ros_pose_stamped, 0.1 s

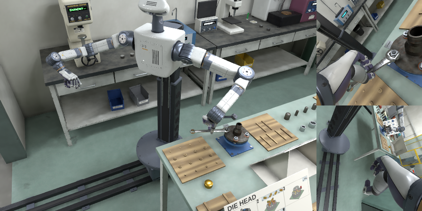R 441 -420 993, 23 9 -97, -36 93 0, 22, tips 16 21 107, 17 72 108, 7 44 74, -10 40 66, -22 39 60. L 248 482 908, 1 1 -100, 87 50 1, 14, tips 16 -30 125, 22 -59 124, 6 -58 124, -10 -43 56, -22 -42 51. Base. Camera 1307 775 1906, -67 -41 -61, -52 85 -1
right_pose: {position: {x: 0.4413, y: -0.4196, z: 0.9928}, orientation: {x: -0.181, y: 0.975, z: 0.021, w: 0.124}}
right_gripper: {position: 0.0219}
right_thumb: {thumb_x: 0.0162, thumb_y: 0.0211, thumb_z: 0.1065}
right_index: {index_x: 0.0166, index_y: 0.0723, index_z: 0.1077}
right_middle: {middle_x: 0.0065, middle_y: 0.0437, middle_z: 0.0741}
right_ring: {ring_x: -0.0099, ring_y: 0.0401, ring_z: 0.0661}
right_little: {little_x: -0.0217, little_y: 0.0386, little_z: 0.0596}
left_pose: {position: {x: 0.2477, y: 0.4825, z: 0.9077}, orientation: {x: 0.500, y: 0.866, z: 0.006, w: 0.001}}
left_gripper: {position: 0.0137}
left_thumb: {thumb_x: 0.0161, thumb_y: -0.0297, thumb_z: 0.1252}
left_index: {index_x: 0.0219, index_y: -0.0590, index_z: 0.1244}
left_middle: {middle_x: 0.0058, middle_y: -0.0578, middle_z: 0.1242}
left_ring: {ring_x: -0.0100, ring_y: -0.0432, ring_z: 0.0559}
left_little: {little_x: -0.0221, little_y: -0.0417, little_z: 0.0513}
base: {forward: 0.0000, left: 0.0000, turn_left: 0.000}

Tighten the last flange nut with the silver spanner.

right_pose: {position: {x: 0.4394, y: -0.4207, z: 0.9932}, orientation: {x: -0.181, y: 0.975, z: 0.021, w: 0.125}}
right_gripper: {position: 0.0220}
right_thumb: {thumb_x: 0.0162, thumb_y: 0.0215, thumb_z: 0.1070}
right_index: {index_x: 0.0166, index_y: 0.0729, index_z: 0.1077}
right_middle: {middle_x: 0.0066, middle_y: 0.0438, middle_z: 0.0742}
right_ring: {ring_x: -0.0100, ring_y: 0.0400, ring_z: 0.0660}
right_little: {little_x: -0.0214, little_y: 0.0386, little_z: 0.0595}
left_pose: {position: {x: 0.2405, y: 0.4774, z: 0.9079}, orientation: {x: 0.506, y: 0.862, z: 0.001, w: 0.000}}
left_gripper: {position: 0.0002}
left_thumb: {thumb_x: 0.0198, thumb_y: -0.0730, thumb_z: 0.1032}
left_index: {index_x: 0.0206, index_y: -0.0422, index_z: 0.1173}
left_middle: {middle_x: 0.0055, middle_y: -0.0466, middle_z: 0.1181}
left_ring: {ring_x: -0.0100, ring_y: -0.0433, ring_z: 0.0557}
left_little: {little_x: -0.0212, little_y: -0.0413, little_z: 0.0514}
